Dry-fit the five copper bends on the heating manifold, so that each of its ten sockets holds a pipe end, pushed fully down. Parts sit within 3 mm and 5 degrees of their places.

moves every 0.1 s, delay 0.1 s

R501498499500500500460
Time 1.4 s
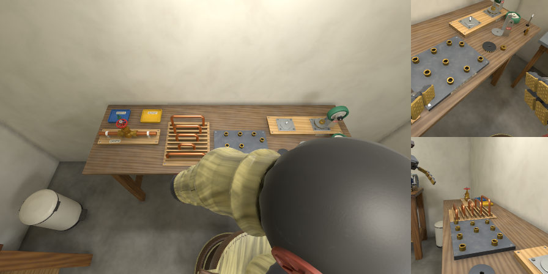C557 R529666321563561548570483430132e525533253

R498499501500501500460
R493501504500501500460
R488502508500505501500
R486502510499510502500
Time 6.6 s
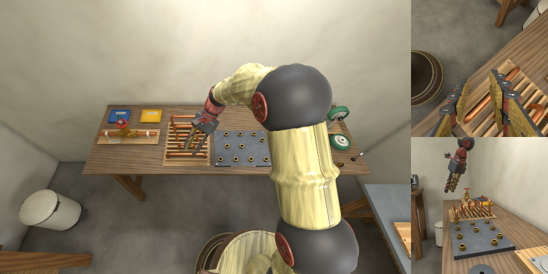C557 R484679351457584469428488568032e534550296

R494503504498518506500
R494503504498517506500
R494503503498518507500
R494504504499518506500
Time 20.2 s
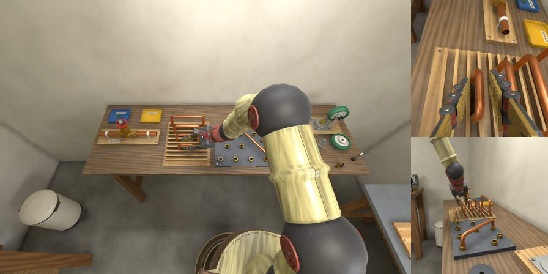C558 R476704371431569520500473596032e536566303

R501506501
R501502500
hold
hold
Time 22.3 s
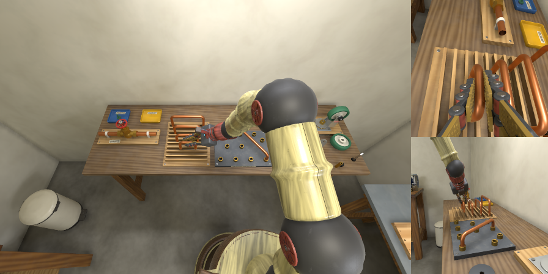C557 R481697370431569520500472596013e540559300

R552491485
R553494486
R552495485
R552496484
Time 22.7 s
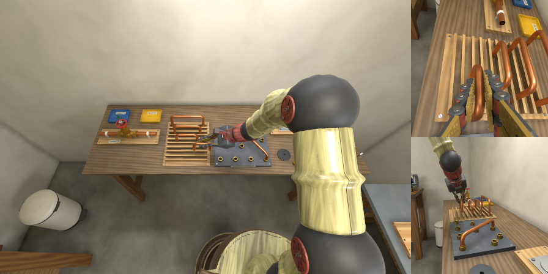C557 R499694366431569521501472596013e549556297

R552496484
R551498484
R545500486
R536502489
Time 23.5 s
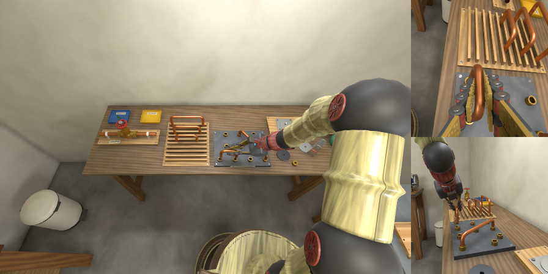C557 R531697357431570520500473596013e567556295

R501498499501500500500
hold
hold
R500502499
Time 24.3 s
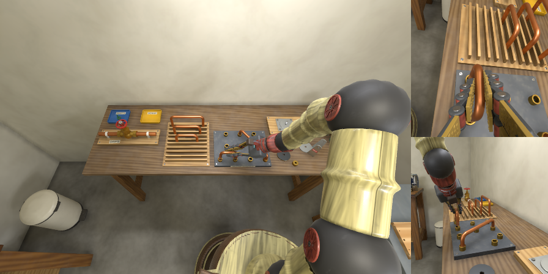C557 R531700357431569520500472596013e567558297

R501505498
R501506499
R501507499
R500506499
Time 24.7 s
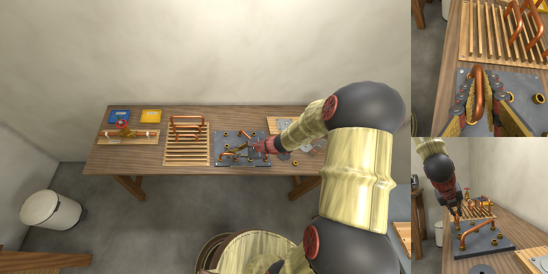C557 R531703357431569520500472596013e568561299

R500505499
R501502499
hold
hold
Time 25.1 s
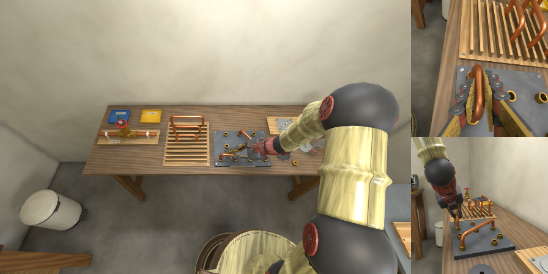C557 R531705357431569520500472596013e568562300

R501501499500500499511
hold
hold
hold
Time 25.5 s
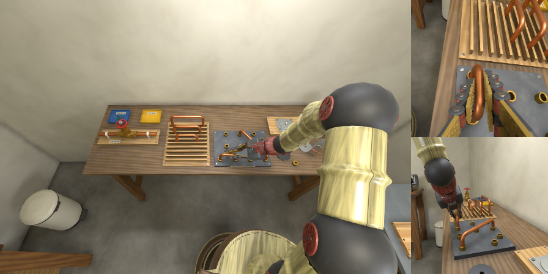C557 R531706357431570520500472596017e568562300

hold
hold
R500495497
R500490496
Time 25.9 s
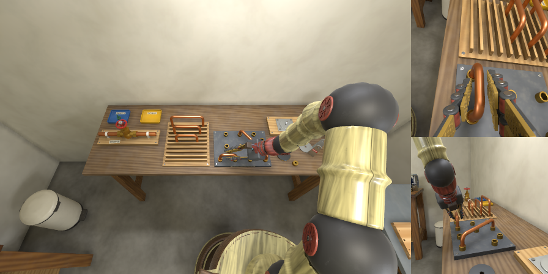C557 R531706356431570520500472596024e568562300

R498480497
R494470499
R483470506499500501507
R467478516498500502500
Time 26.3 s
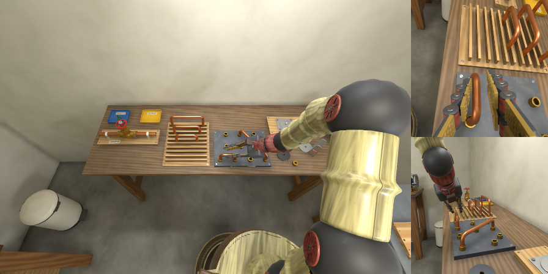C557 R528697356432570521500472596024e566556295

R456486523497500502500
R453490525497499502500
R453491525497499502500
R454492524497500502500
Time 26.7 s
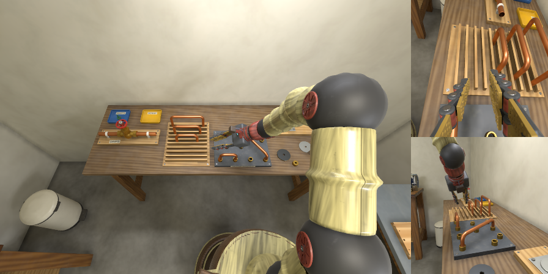C557 R510691366430569517500476597031e556555297

R454491524497500503500
R454492524497500503500
R456494524498500502500
R460497522499500502500
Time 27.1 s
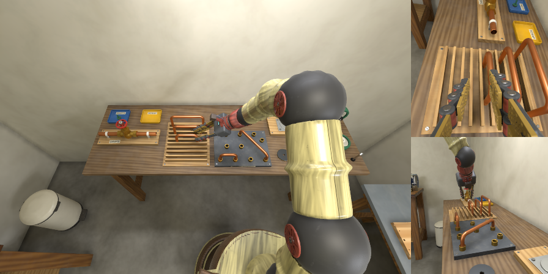C557 R487688378428568512499482598031e544559304

R471501516
R486506508500501501500
R498506502
R502503499
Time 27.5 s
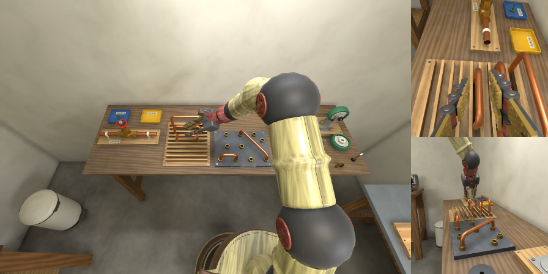C558 R479690383427568511500483599031e540562307

hold
hold
hold
R497501499
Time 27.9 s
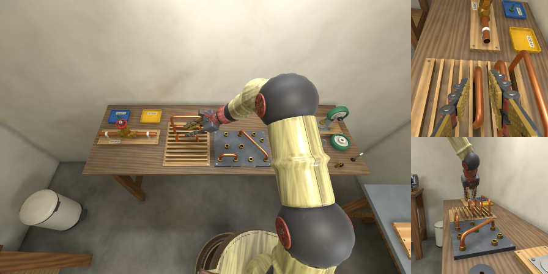C557 R479691383427567512500483598031e539563307

R495505499
R493513501
R493518502
R496519502
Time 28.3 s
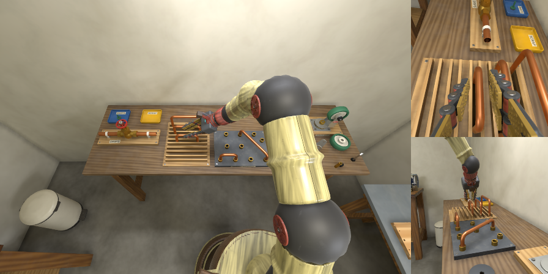C557 R476696384427567512500483598031e538566309

R499516501
R501511501
R502507500
R501502500
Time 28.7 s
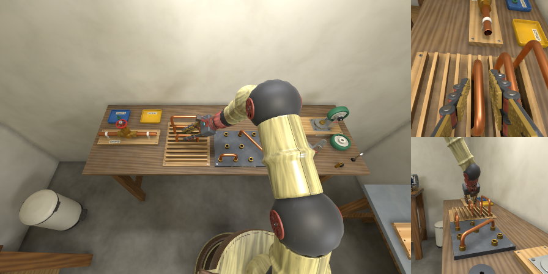C558 R476703385427567512500483599031e537572313

hold
hold
R501498498500500500468
hold
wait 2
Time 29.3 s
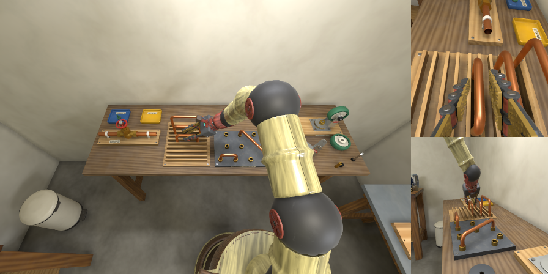C558 R476703385427567512500483599031e537572314

hold
hold
hold
hold
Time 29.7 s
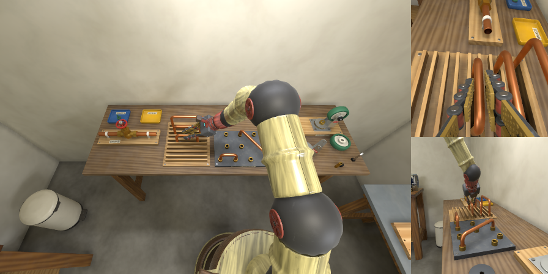C558 R476703385427567512500483599015e537572313

hold
hold
hold
hold
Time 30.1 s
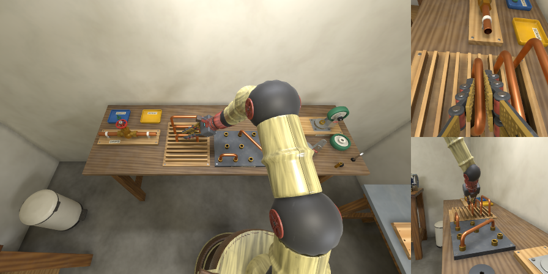C558 R476703385427567512500483599014e537572313

hold
R500493499
R501486499
R502474499
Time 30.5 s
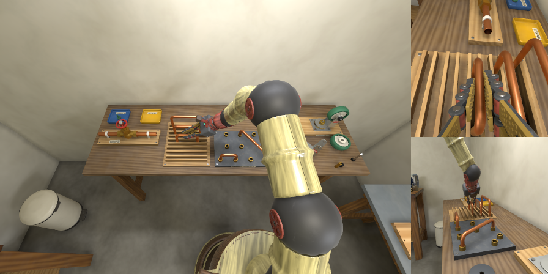C558 R476703385427567512500483599013e537572313

R505465498500501500500
R520465498500506500500
R537472498500510500500
R548480499500514500500
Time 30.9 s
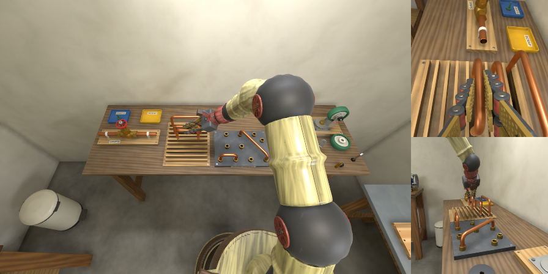C558 R479691385428568515504483598013e540563307

R549486500500516500500
R549490500500518500500
R549491499500518500500
R549492499501518500500
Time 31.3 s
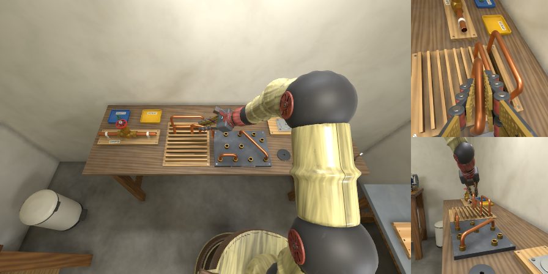C557 R500684385433567531527483595013e548555298

R549493499501518499500
R550494499500518499500
R550496499500518500500
R550501500500517500500
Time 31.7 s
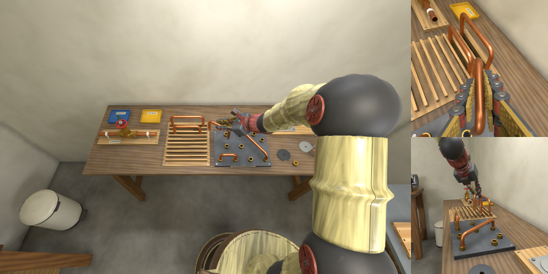C557 R521682385444567549551482584013e555550290

R547508499500516499500
R532517499500511499500
R514524499500506499500
R503523500500503500500
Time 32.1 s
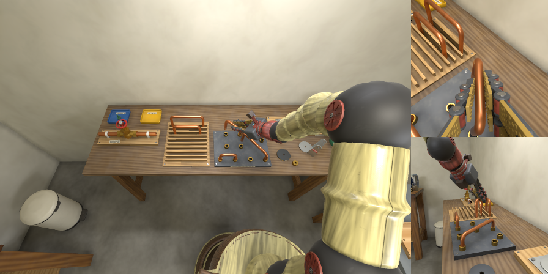C557 R540687386456567560568482571013e560553289

R500515499
R501505498
hold
R501498498
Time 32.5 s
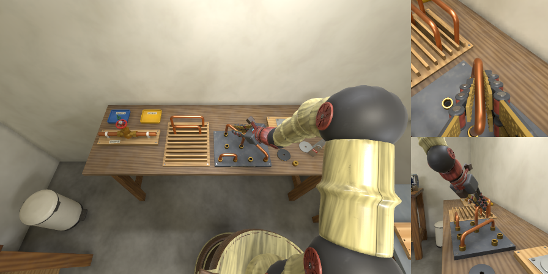C557 R540693385457567561570482569013e561556291

hold
hold
hold
R501502500
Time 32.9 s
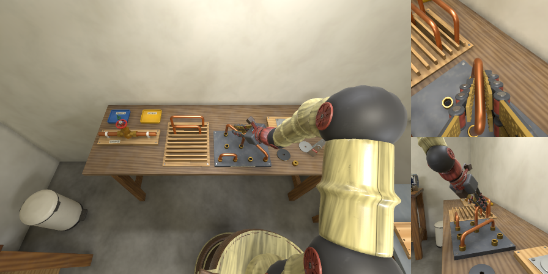C557 R540693386457567561570482569013e561556291

R501505500
R501507500
R501505499
R500505498
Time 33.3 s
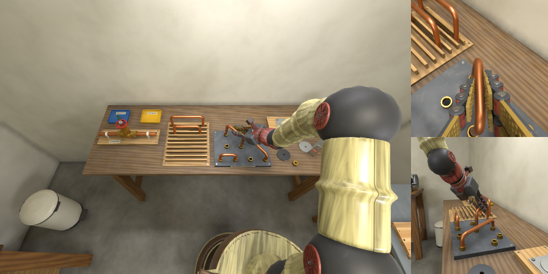C557 R540696386457567561570482570013e561558293

R500505498
R500506499
R501507499
R501507499
